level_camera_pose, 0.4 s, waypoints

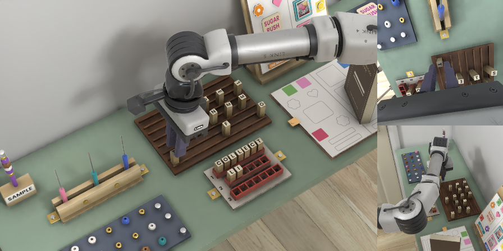R -45 958 693, -12 99 -8, -54 0 84, 19. Camera 1769, -2 79 61, 100 2 0
R489739423488599492446500584019

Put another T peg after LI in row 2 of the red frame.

R489745423488599492446500584007
